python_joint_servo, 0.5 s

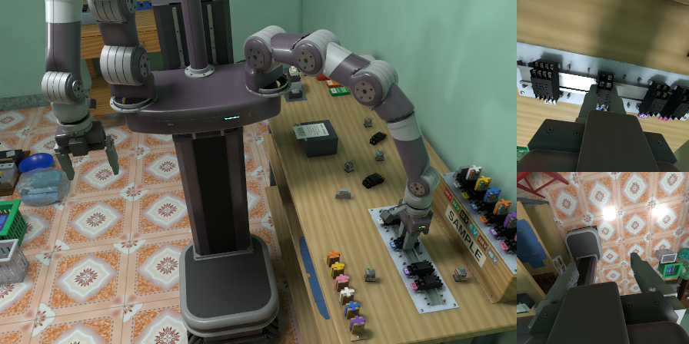R joints 20 -5 30 122 0 33 -20, 306 -277 324, 0 0 -100, 0 -100 0, 94. L joints 42 78 11 60 0 30 48, 418 513 30, 0 0 -100, 100 1 0, 22. Torso joints 847. Base. Camera 1158 10 985, -75 10 -65, 15 99 -3
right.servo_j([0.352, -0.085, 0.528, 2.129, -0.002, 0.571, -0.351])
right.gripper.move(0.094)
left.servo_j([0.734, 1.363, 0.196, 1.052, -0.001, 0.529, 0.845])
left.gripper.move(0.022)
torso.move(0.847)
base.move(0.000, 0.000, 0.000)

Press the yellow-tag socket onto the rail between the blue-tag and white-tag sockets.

right.servo_j([0.352, -0.085, 0.529, 2.130, -0.001, 0.568, -0.351])
left.servo_j([0.736, 1.365, 0.195, 1.050, -0.001, 0.532, 0.843])
left.gripper.move(0.037)
